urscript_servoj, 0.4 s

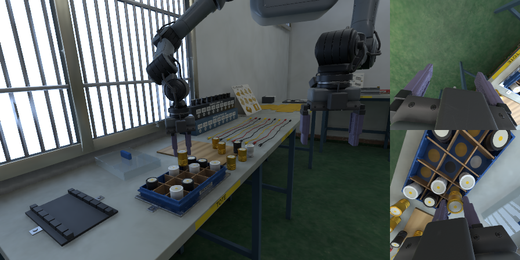R joints 18 51 -45 83 -63 -34 72, 376 -376 92, 0 1 -100, 42 -91 0, 34. L joints 12 -6 -25 81 -5 -95 30, 463 33 170, 0 0 -100, 0 -100 0, 94. Torso joints 676. Base. Camera 1025 -135 332, -93 -27 -24, -27 96 -6
servoj([0.3214, 0.8883, -0.7891, 1.4546, -1.1063, -0.5891, 1.2547]) # right
rq_move(162) # right
servoj([0.2150, -0.1102, -0.4348, 1.4205, -0.0836, -1.6621, 0.5308]) # left
rq_move(0) # left
set_torso([0.676])
set_base([0.000, 0.000, 0.0000])

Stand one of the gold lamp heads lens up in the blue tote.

servoj([0.3191, 0.8285, -0.8237, 1.3277, -1.0057, -0.5780, 1.1466]) # right
rq_move(122) # right
set_base([0.000, 0.000, 0.0001])
